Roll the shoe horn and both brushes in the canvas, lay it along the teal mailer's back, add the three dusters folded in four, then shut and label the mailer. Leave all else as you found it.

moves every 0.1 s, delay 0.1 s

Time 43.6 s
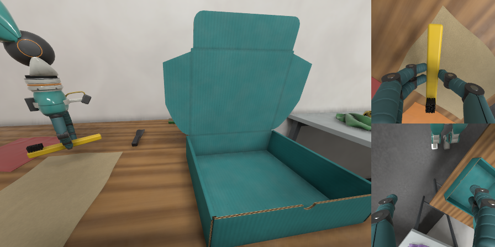C522 R567474240499600499430500572126t500425646i512574647m488574647e603443182 L412545326500600500560500420017t500516645i512482646m488482646e388425291 E546522

L494508486500519500500
L495513487500519499500
L495519489500518500500
L496521490500516500500
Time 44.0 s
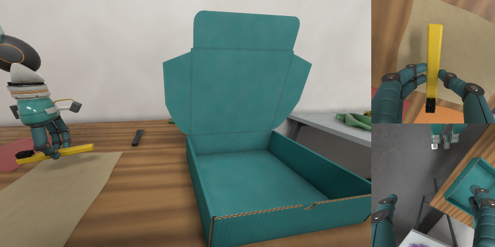C522 R567474240499600499430500572126t500425646i512574647m488574647e603443182 L409550320501600500535500406017t500516645i512482646m488482646e388426293 E546522

L498521491499514500500
L499517493499511500500
L499511496500507500500
L500505498501504500500
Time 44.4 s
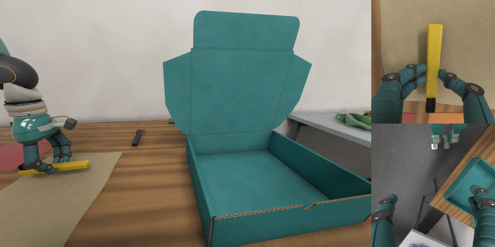C522 R567474240499600499430500572126t500425646i512574647m488574647e603443182 L408558317500600499516499401017t500516645i512482646m488482646e388431297 E546522

hold
hold
hold
L499501500
L499503501
